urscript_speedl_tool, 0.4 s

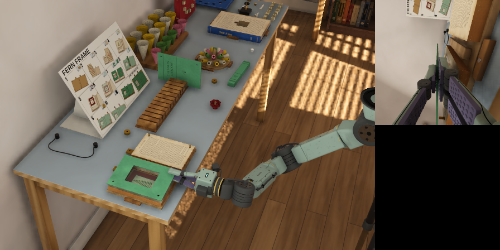R -31 1166 1170, -93 0 38, 5 99 12, 2. Base. Camera 1220, 1 63 77, 100 -1 0

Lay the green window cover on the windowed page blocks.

speedl(in_tool([-0.003, 0.013, -0.001, 0.01, 0.00, -0.04]), a=5)
rq_move(255)
set_base([0.000, 0.000, 0.000])
